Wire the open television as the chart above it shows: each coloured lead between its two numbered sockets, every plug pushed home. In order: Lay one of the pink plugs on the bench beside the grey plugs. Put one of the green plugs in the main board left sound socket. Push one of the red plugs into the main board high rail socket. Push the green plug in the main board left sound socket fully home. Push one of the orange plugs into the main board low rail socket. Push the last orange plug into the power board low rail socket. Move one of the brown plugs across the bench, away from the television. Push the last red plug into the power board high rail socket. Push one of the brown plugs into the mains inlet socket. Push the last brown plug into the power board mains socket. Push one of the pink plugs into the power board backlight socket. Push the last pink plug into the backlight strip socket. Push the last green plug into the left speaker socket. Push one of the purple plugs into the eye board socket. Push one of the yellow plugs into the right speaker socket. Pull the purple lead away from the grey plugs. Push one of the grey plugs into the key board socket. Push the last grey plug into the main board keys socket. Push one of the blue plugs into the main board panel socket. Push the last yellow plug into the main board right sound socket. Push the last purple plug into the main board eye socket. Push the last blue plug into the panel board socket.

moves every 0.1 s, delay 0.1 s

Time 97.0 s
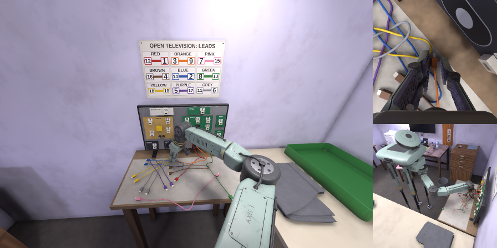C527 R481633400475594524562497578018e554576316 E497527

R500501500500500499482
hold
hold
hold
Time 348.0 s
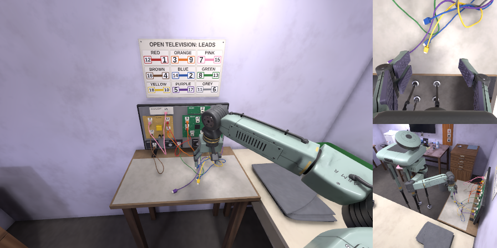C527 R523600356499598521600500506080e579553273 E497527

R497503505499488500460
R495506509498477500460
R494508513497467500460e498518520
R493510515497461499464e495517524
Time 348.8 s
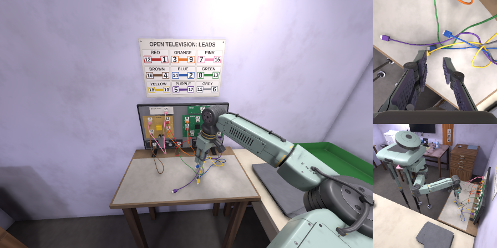C527 R519606365489599509566501575023e576564287 E497527

R490508515500457497500e485509526
R490507515500456496500e484507525
R490507514500457496500e483506524
R491510512501463497500e486506519
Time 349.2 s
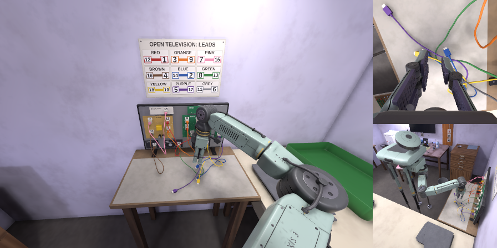C527 R515609372490600500507501600022e570568299 E497527

R493514510501469498500e490509514
R496515506501481498500e496508506
R498513502501491499500
R499508501
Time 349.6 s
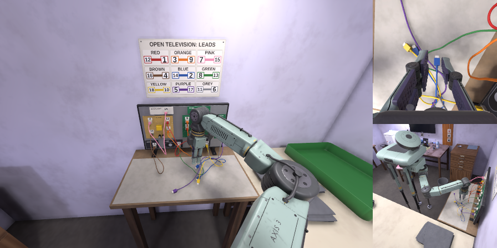C527 R512615376495600497463501593022e565571305 E497527

R500503500
hold
R500500500
hold
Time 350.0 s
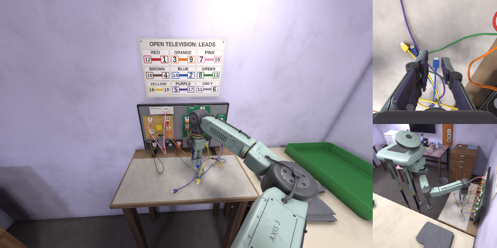C527 R511617376495600497461501592022e566572305 E497527

R502505502501501499500
R505511503501503498500
R508517504501504498500
R509519504501504498500
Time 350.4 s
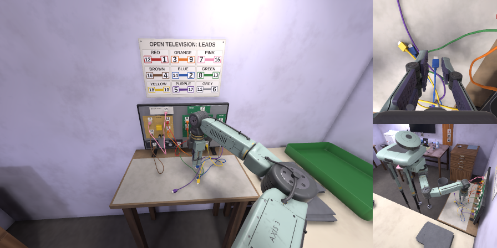C527 R513620377497600498464500593022e566573305 E497527

R508517503
R506511502
R503506502e501500499
R501502501
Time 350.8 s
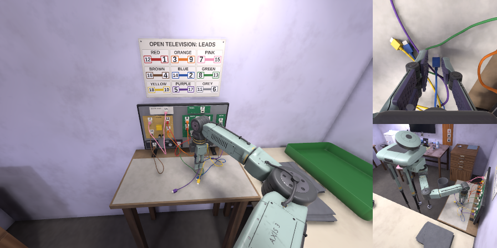C527 R516626378498600499466500594022e567577304 E497527

hold
R500500500500500500478
hold
hold
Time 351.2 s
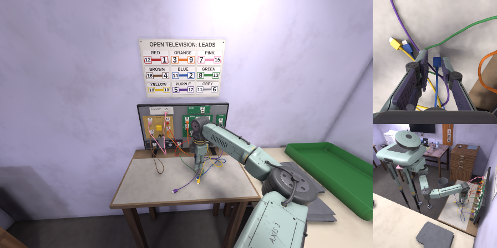C527 R516626378498600499466500594022e567576304 E497527

hold
hold
hold
hold
hold
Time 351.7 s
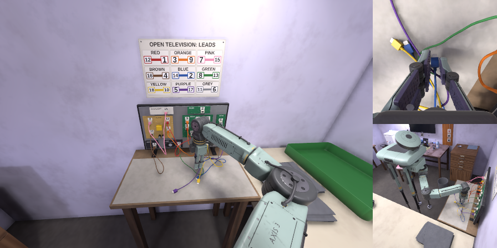C527 R516626378498600499466500594014e567576304 E497527

hold
hold
R500499500
R500495500
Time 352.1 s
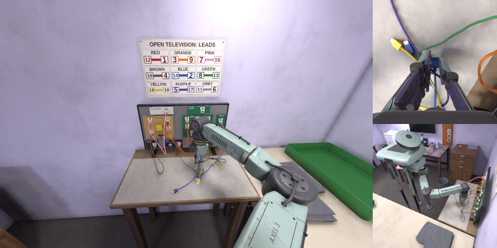C527 R516626378498600499466500594013e567576304 E497527

R500489500
R500485500
R500484500
R500490500
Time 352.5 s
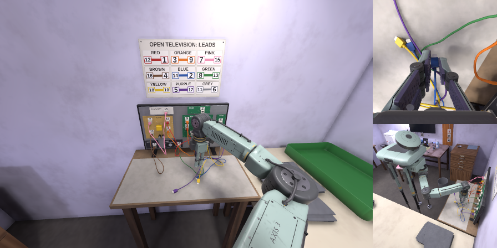C527 R516622378498600499466500594013e567575304 E497527

hold
hold
R500499496499497502500
R501497491498493505500
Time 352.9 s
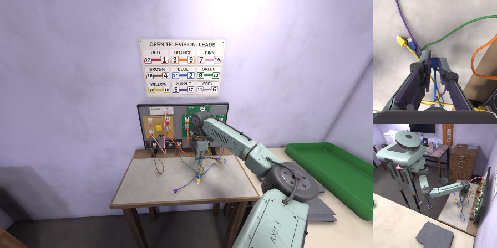C527 R516620378498600499466500594013e566574304 E497527

R502494484495486511500e509509491
R501493478492479515500e510509489
R502493474489475517500e506500493
R503492473487473516500e502487495
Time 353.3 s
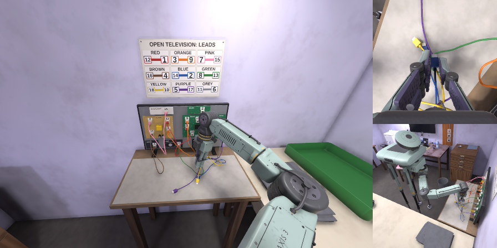C527 R516617370483598488444500583013e570576301 E497527

R503492474485474515500e496477500
R503494477486477513500e492477505
R502496484489483509500e491481506
R502497490492488505500e491484506
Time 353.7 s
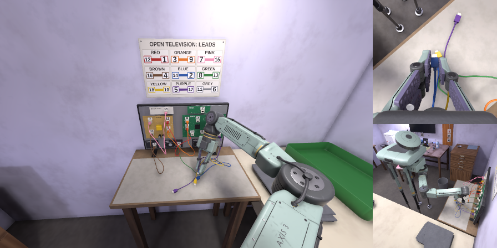C527 R518614360472588462419500558013e569569300 E497527

R501498495496494502500
hold
hold
hold
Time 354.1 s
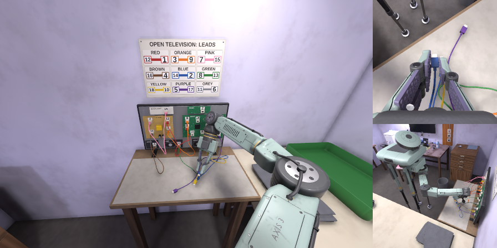C527 R518614358473585455414500552013e567565302 E497527

hold
hold
hold
hold
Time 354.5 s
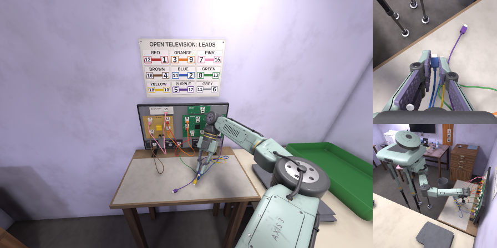C527 R518614358473585455415500552013e567565301 E497527

hold
R499500498
R498500496
R498500495499499500500
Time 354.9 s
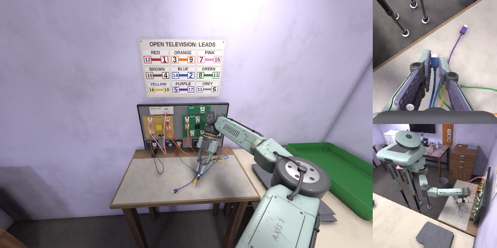C527 R518614358473585455415500552013e567565301 E497527

R498499495
R498499494499499501500
R498499494
R498500494499499500500
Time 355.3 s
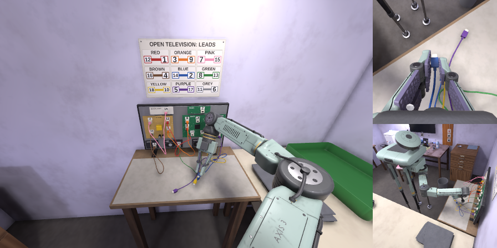C527 R517614355473584454414500551013e568565300 E497527

R497500495
R497500495499499500500
R498499494500499501500
R498499494500499501500
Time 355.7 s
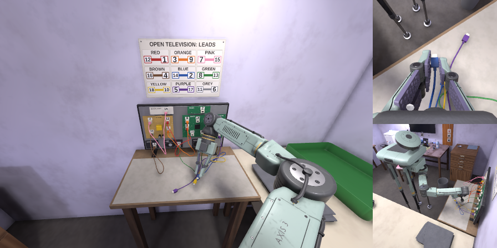C527 R516614353474584453413501550013e568566300 E497527

R498499494e502498497
R498500495499499500500e501497497
R498500495e501498498
R497500495499499501500e501499498
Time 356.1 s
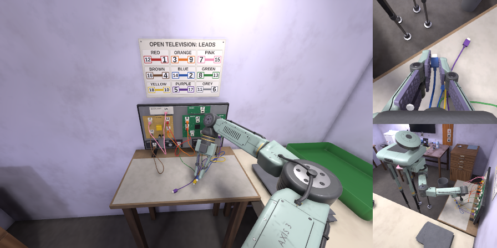C527 R515613351474584452413500549013e569565298 E497527

R498499494e502501498
R498499494499499500500e502500497
R498500495
R497500495499499500500
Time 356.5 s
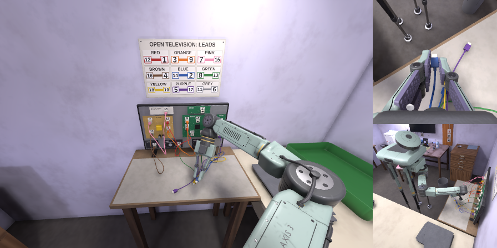C527 R514613348474583451412501548013e570565297 E497527

R498500495
R498499494500499501500
R498499494500499501500
R498499494
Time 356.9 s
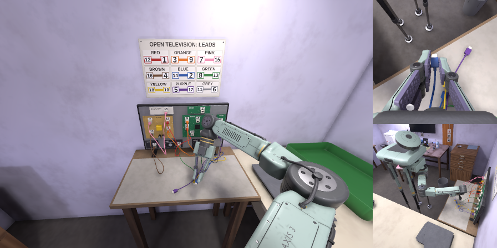C527 R513613346474583450411500546013e571565297 E497527

R498500495499499500500
R498500495
R497500495499499500500
R497499494499499501500
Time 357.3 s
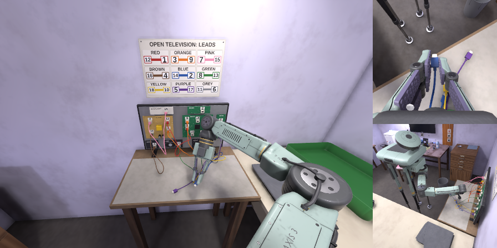C527 R512613344474582449411500545013e571565296 E497527

R498499494
R498500495e501497497
R498500495499499500500
R498500494
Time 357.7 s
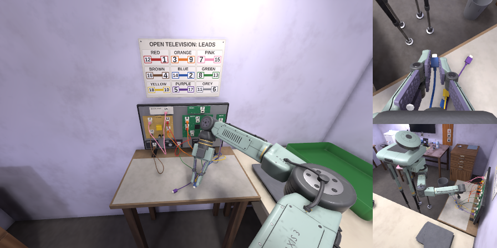C527 R511613342474582448411500545013e572565295 E497527

R498499494
R498499495500499500500
R498499496
R499500497
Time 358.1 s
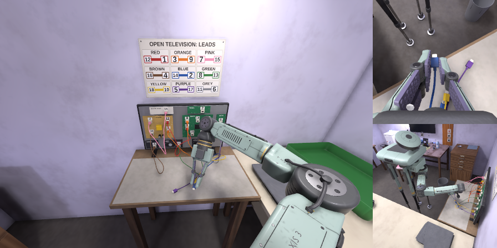C527 R510612339475581447410500543013e572564294 E497527

R500500499499500501500
hold
hold
hold
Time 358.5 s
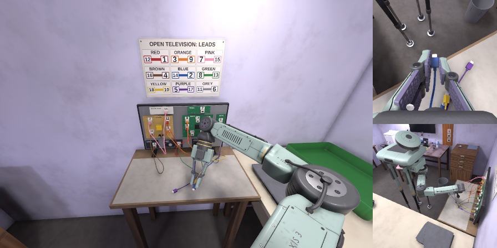C527 R510612339475581447410500543013e572565294 E497527

hold
hold
hold
hold
